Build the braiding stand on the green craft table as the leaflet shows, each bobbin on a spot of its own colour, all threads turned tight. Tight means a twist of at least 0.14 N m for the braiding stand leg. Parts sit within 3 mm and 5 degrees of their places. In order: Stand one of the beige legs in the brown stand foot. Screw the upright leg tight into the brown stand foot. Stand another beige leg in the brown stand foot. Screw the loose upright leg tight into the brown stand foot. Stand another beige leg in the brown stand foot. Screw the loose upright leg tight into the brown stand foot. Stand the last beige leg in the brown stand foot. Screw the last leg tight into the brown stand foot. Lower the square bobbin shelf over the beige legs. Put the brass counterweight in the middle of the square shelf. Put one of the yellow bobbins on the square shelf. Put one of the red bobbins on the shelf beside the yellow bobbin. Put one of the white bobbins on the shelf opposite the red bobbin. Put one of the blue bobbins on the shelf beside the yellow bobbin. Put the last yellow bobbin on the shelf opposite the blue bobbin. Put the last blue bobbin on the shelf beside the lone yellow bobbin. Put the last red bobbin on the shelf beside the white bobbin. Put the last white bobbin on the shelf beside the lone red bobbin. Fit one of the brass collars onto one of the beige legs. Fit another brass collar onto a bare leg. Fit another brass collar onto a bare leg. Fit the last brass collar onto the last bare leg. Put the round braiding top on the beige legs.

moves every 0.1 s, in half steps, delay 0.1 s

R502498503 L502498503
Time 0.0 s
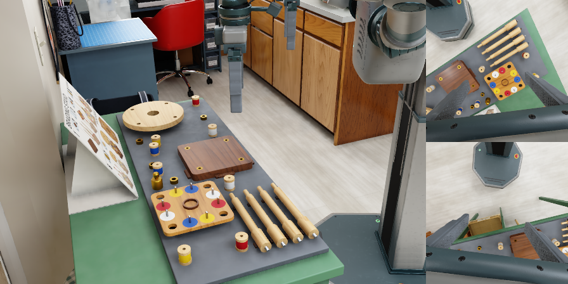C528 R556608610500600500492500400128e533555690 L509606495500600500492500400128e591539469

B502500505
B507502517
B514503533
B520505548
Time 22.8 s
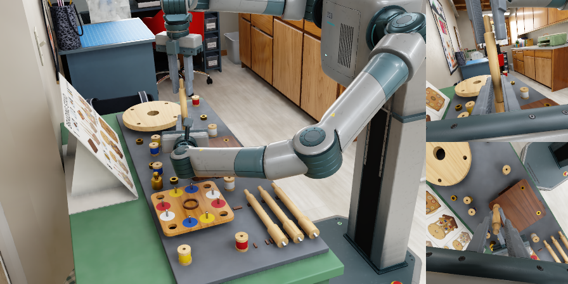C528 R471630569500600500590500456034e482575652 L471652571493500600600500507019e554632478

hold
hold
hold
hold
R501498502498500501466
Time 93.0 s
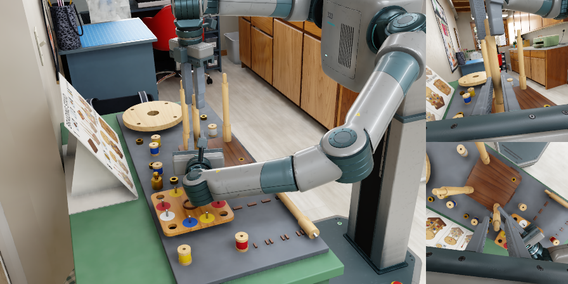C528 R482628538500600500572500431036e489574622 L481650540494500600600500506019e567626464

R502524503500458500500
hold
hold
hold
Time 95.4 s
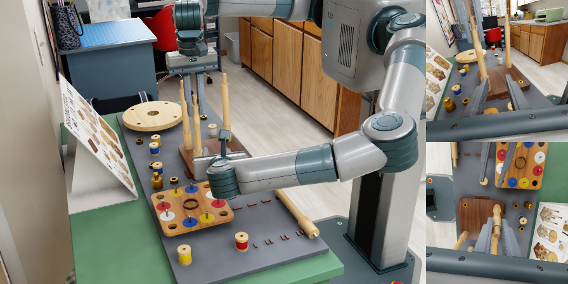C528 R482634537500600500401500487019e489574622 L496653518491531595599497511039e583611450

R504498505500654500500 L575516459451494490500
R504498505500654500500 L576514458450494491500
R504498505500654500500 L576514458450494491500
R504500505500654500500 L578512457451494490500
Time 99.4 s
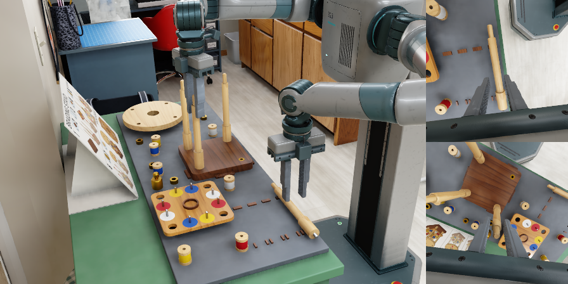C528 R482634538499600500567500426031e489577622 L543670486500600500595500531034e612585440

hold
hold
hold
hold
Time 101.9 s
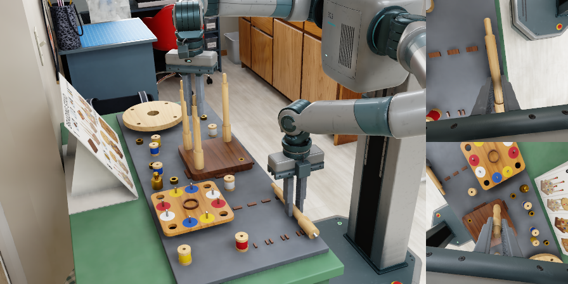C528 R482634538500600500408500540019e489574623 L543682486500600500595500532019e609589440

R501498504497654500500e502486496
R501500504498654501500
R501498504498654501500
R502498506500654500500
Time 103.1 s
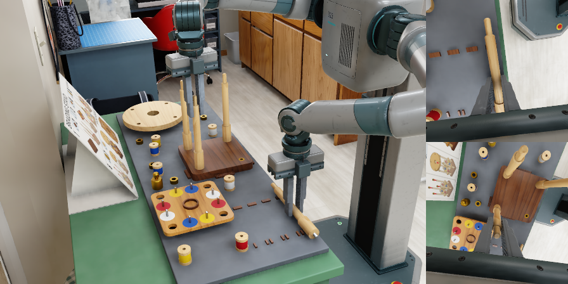C528 R482634538500600500591500540019e490567623 L543682486500600500595500532019e609589440

hold
hold
hold
R502498503500500500512 L501474502
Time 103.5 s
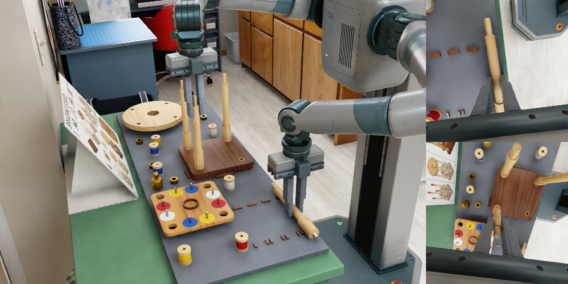C528 R482634538500600500593500536019e490567623 L543682486500600500595500532018e609589440

R504498505500494500500 L501448504501500502500
R502498506500456500500 L496422514512502503500
R502498506500410500500 L493410526527504505500
R501498504500374500500 L489404534539506507500
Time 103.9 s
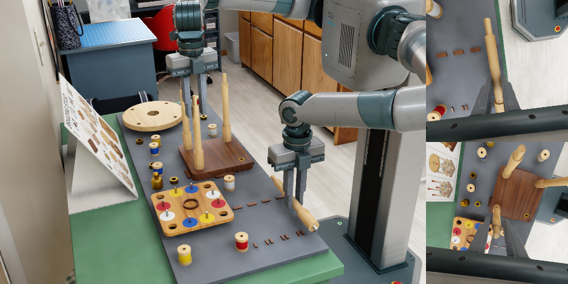C528 R482634538500600500588500547031e490567623 L543675487499600503595500532018e611587440

R501498502500356500500 L485404540546508510500
R501498502498350501500 L484404541550508512500
R501498502498348501500 L483406546551508510500
R501498504500346500500 L480414552551506510500e523494500
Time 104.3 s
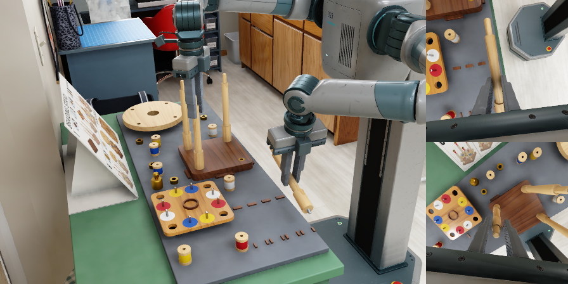C528 R482634538500600500541500591031e490570623 L541662492496597524596497528018e619585439

R501498504500346500500 L477422559551506510500
R501498504500346500500 L472432565551506510500
R502498503500346500500 L469442570551506510500
R502498503500346500500 L465454576551506510500
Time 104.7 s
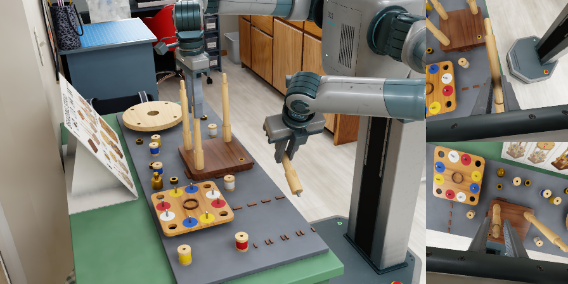C528 R482634538500600500451500587031e489572623 L537649502492584553597495523018e623585439

R501498502500346500500 L463464582551506510500
R501500502498346501500 L460472588551506510500
R501498502498346501500 L458478592551506510500
R501498504500346500500 L455482594553506512500e445538505
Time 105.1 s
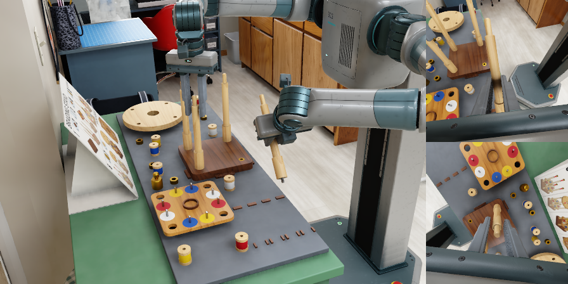C528 R482634538500600500402500522031e489574623 L531643514491566575598494517018e619588439

R501498504501346502500 L455484594551506513500
R501498504501346502500 L455484594550506512500
R502498503500346500500 L456484593551506510500
R502498503500346500500 L458484592551506510500
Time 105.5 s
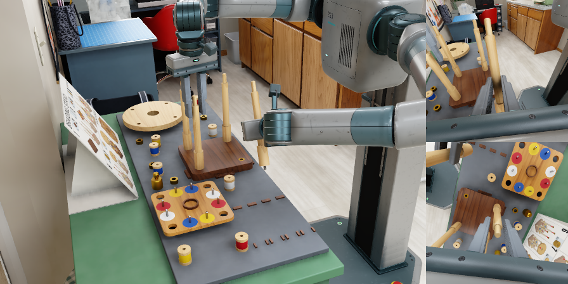C528 R482634538499600500418500442031e489575623 L523641529491542590599496512018e610594440

R502498503500346500500 L456484590551506510500
R502498503500346500500 L460488585551506510500
R502498503500346500500 L464494577547504509500e435586534
R501498502500348500500 L471510561536504507500e445578533
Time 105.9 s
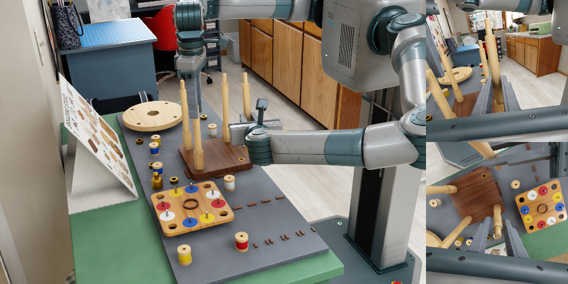C528 R482634538500600500488500401031e489577623 L517639543493515599600498507018e599606444

R501498502501348502500 L480526546525502506500e457562529
R502498503501346502500 L488542530
R502498503501354502469 L494550518507500502500
R502498503500392500500 L499538508
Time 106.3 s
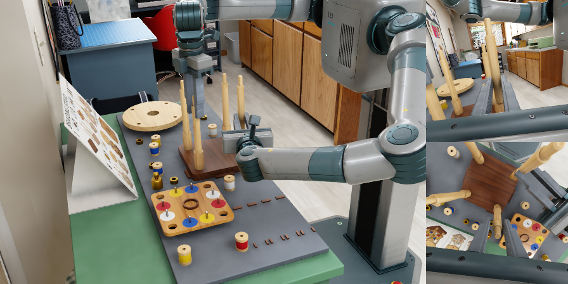C528 R482634538500600500566500424031e489578622 L513644549494501600600500506018e592617448

R502498503500446500500 L501522504
R501498504500522500500
R502498503500584500500
R502498503500626500500
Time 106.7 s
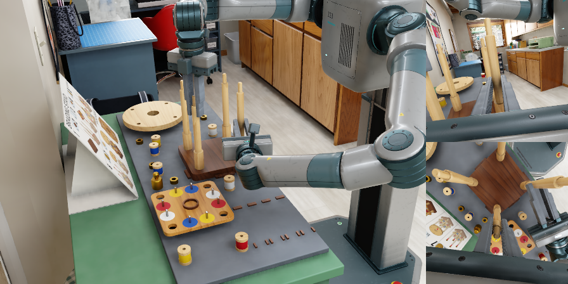C528 R482634538500600500582500442019e489578622 L513647550494500600600500506018e591621449

R502498503500644500500
R501498504500650500500
R501498504500652500500 L501498504
R501498504500654500500
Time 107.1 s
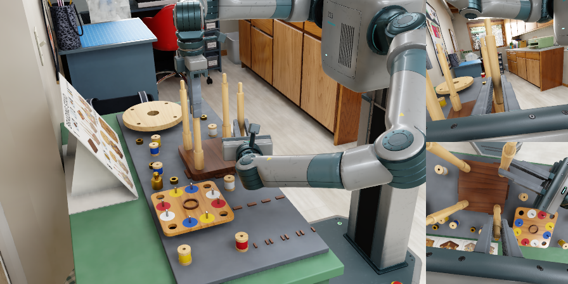C528 R482634538500600500529500404019e489577622 L513648550494500600600500506018e591621449

R501498504500654500500
R501498504498654501500
R499498506498654501500
R501498507498654501500
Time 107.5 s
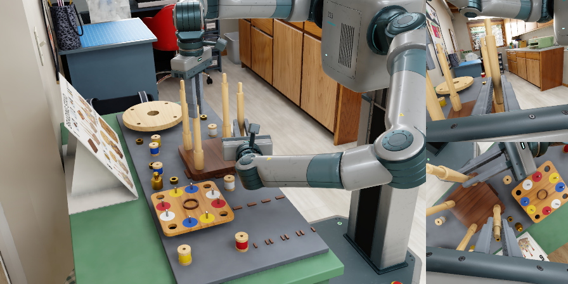C528 R482634537500600500440500420019e489576622 L513648550494500600600500506018e591621450

R502498506500654500500
R502498506500654500500
R504500505500654500500
R504500505500654500500
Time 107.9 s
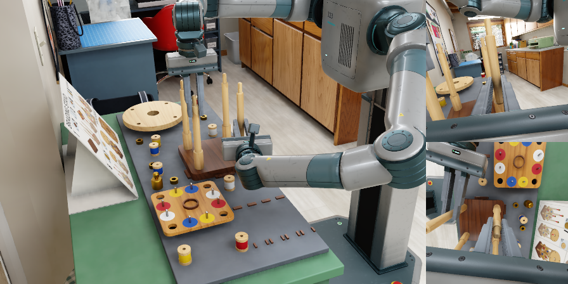C528 R482634537500600500402500480019e489575622 L513648550494500600600500506018e591621449

R503498508500654500500
R503498508500654500500
R503498508498654501500
R505500506500654500500e504482499
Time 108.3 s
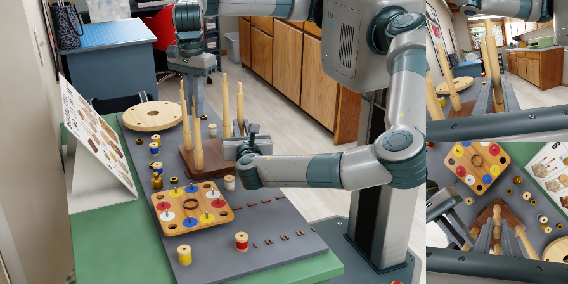C528 R482634537500600500426500568019e489574623 L513648550494500600600500506018e591621449

R504500505500654500500e505484496
R504500505500654500500
R504500505500654500500
R504500505500654500500
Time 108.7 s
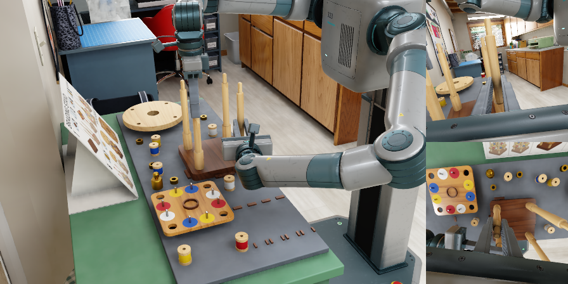C528 R481634538500600500501500600019e489571623 L513648550494500600600500506018e591621449

R504498505500654500500
R504498505500654500500
R504498505500646500500
R504498505500606500500
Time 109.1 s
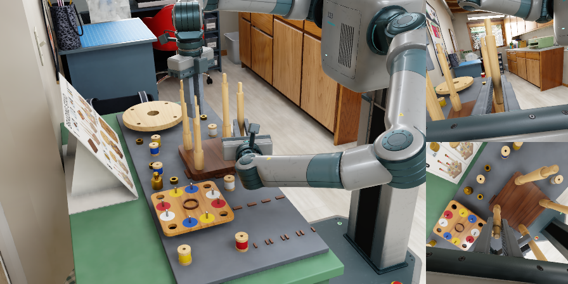C528 R481634538500600500575500566019e490569623 L513648550494500600600500506018e591621449

R502498503500562500500
hold
hold
hold
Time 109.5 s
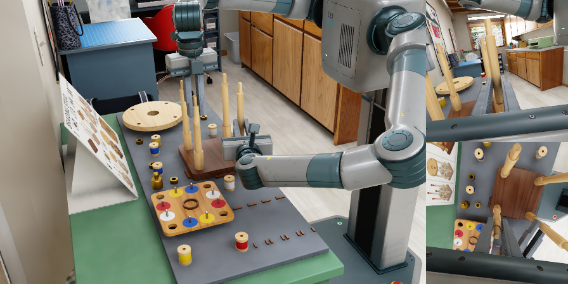C528 R482634538500600500593500536019e490567623 L513648550494500600600500506018e591621449

hold
R504498502500502500512
R504498502500494500500
R504498502500456500500
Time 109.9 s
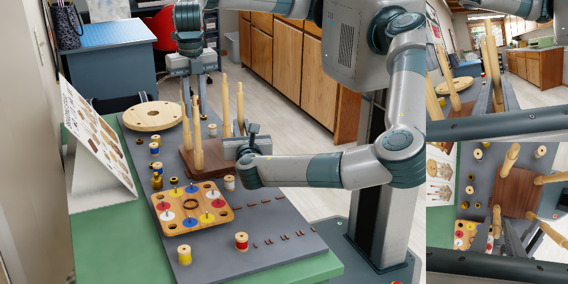C528 R482634538500600500594500535029e490567623 L513648550494500600600500506018e591621450

R502498503501410502500
R502498503501374502500
R502498503500356500500
R502498503500350500500
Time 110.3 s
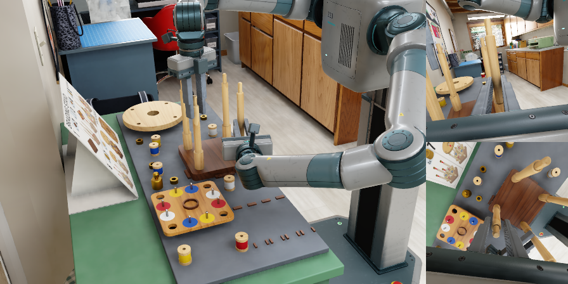C528 R482634538500600500575500566031e490568623 L513648550494500600600500506018e591621450

R502498503500346500500
R501500504500346500500
R501498504500346500500
R500498503500346500500
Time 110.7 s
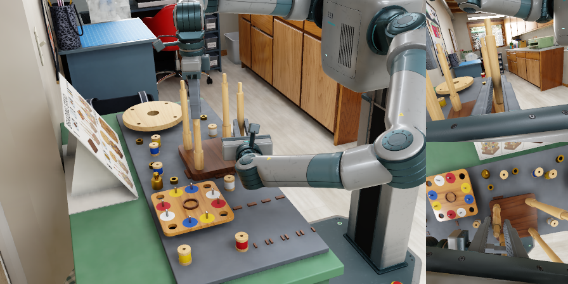C528 R482635538500600500492500600031e490571623 L513648550494500600600500506018e591621449

R501498502500346500500
R502498503500346500500
R502498503500346500500
R502498503500346500500
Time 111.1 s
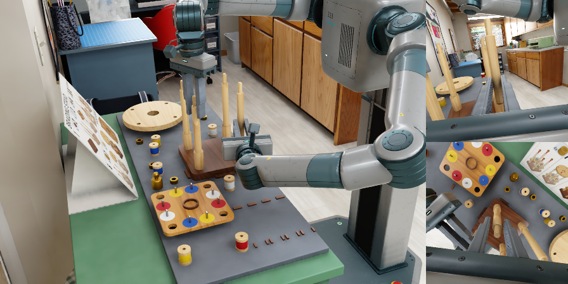C528 R482634538500600500421500561031e489573623 L513648550494500600600500506018e591621449

R502498503500346500500
R501498502500346500500
R501498502500346500500
R502498503500346500500
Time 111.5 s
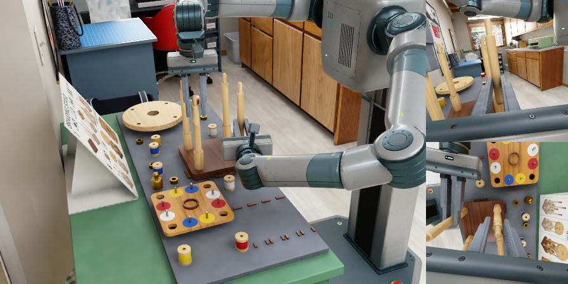C528 R482634538500600500402500482031e489575623 L513648550494500600600500506018e591621449

R502498503500346500500
R502498503500346500500
R501498504500348500500
R501498504500348500500
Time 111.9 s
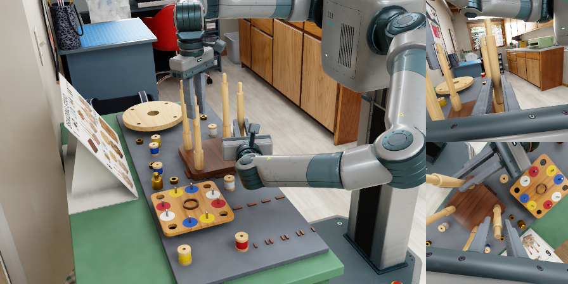C528 R482634538500600500448500415031e489576622 L513648550494500600600500506018e591621449

R501498504500346500500
R502498503501346502500
R501498502501346502500
R501498502501346502500
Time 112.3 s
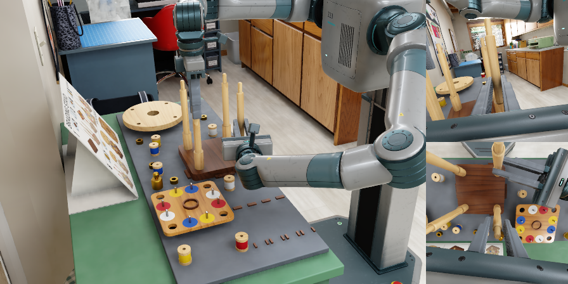C528 R482635538500600500528500404031e489577623 L513648550494500600600500506018e591621449

R502498503500354500469
R502498503500394500500
R502498503500446500500
R502498503500520500500
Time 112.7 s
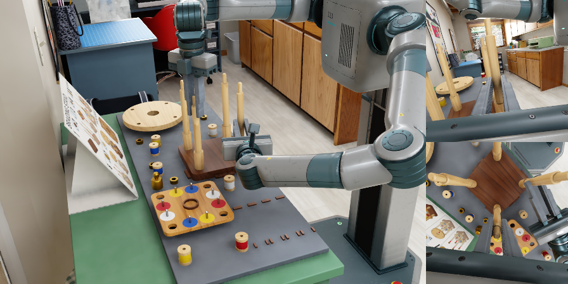C528 R482634538500600500584500446019e489578622 L513648550494500600600500506018e591621449

R502498503500582500500
R502498503500624500500
R502498503500644500500
R502498503500650500500
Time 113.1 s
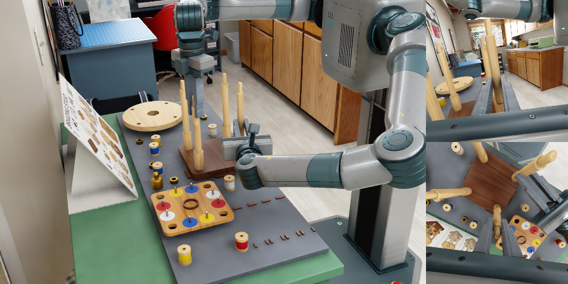C528 R482634538500600500556500417019e489578622 L513648550494500600600500506018e591621449

R502498503500654500500
R502498503500654500500
R501498504498654501500
R501498504498654501500
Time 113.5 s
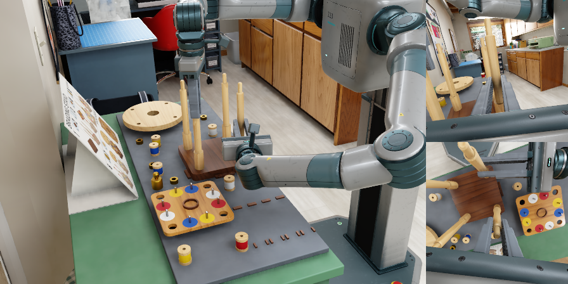C528 R482635537500600500477500403019e489577622 L513648550494500600600500506018e591621449

R501498504498654501500
R502498506498654501500
R502498506498654501500
R502498506498654501500
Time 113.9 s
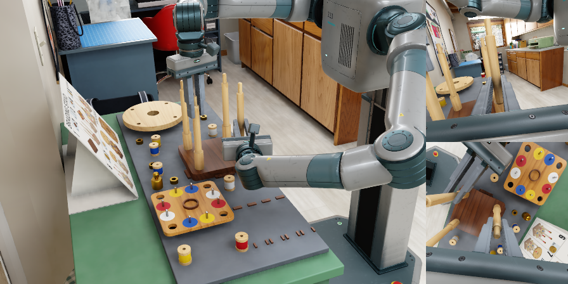C528 R482635537500600500412500452019e489576622 L513648550494500600600500506018e591621449

R504500505498654501500
R504500505498654501500
R504500505500654500500
R502500506498654501500
